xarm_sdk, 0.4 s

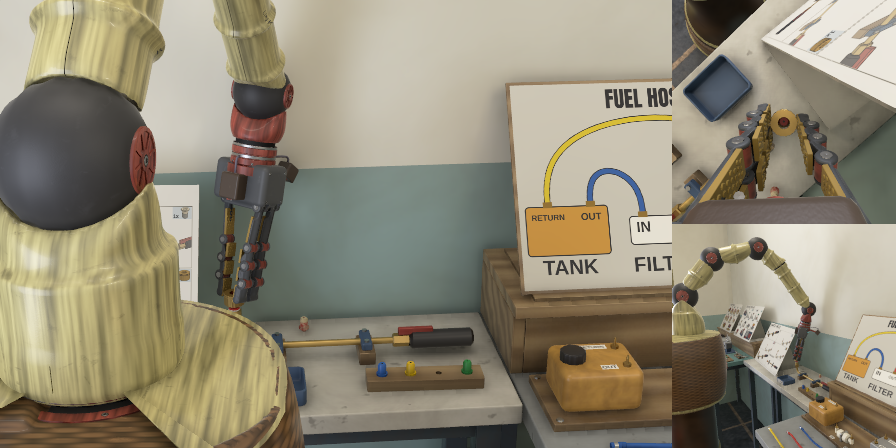R 602 -75 122, -21 16 -97, 59 81 0, 27. Camera -774 -200 748, 93 -1 -36, -2 -100 -1
arm.set_servo_cartesian([601.8, -75.3, 121.9, 179.7, -15.1, 144.0])
arm.set_gripper_position(173)

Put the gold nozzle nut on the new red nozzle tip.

arm.set_servo_cartesian([602.5, -75.2, 114.3, 179.8, -15.2, 139.5])
arm.set_gripper_position(7)
